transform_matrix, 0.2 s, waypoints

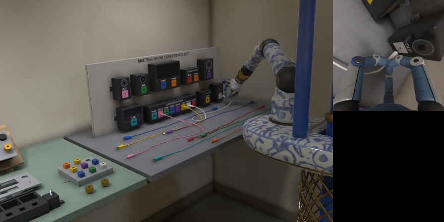R 686 -411 49, 65 -3 -76, 34 -88 33, 1, tips 0 -9 134, 4 3 130, -8 6 134. Base. Camera -556 1262 526, 71 -65 -26, -69 -73 -5
matrix: 0.675 0.341 0.654 0.686 0.474 -0.880 -0.031 -0.411 0.565 0.331 -0.756 0.049; gripper: 0.001; thumb: 0.000 -0.009 0.134; index: 0.004 0.003 0.130; middle: -0.008 0.006 0.134
base: 0.000 0.000 0.000

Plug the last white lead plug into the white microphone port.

matrix: 0.671 0.350 0.654 0.690 0.481 -0.876 -0.026 -0.412 0.564 0.332 -0.756 0.048; gripper: 0.000; thumb: 0.000 0.002 0.125; index: -0.005 -0.003 0.122; middle: 0.005 -0.003 0.122
